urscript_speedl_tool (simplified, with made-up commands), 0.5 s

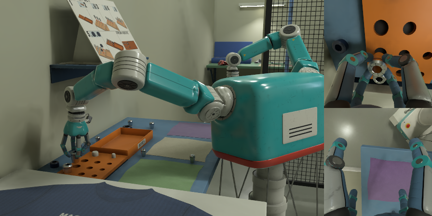R 357 346 1699, 0 100 0, -84 0 -54, 126, tips 0 -73 123, 72 0 123, 0 72 123, -72 0 123. L -315 421 1146, -10 99 3, 89 7 46, 26, tips 0 19 123, 20 0 124, 0 -21 123, -21 0 123. Base. Camera 488, 0 22 98, 100 1 0

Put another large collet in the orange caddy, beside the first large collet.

right: speedl(in_tool([0.000, 0.000, 0.000, 0.00, 0.00, 0.00]), a=5)
right: rq_move(0)
right: set_thumb([0.000, 0.000, 0.000])
right: set_index([0.000, 0.000, 0.000])
right: set_middle([0.000, 0.000, 0.000])
right: set_ring([0.000, 0.000, 0.000])
left: speedl(in_tool([-0.002, 0.004, 0.021, 0.00, 0.00, 0.00]), a=5)
left: rq_move(232)
left: set_thumb([0.000, 0.000, 0.000])
left: set_index([0.000, 0.000, -0.002])
left: set_middle([0.000, 0.000, 0.000])
left: set_ring([0.000, 0.000, 0.000])
set_base([0.000, 0.000, 0.000])
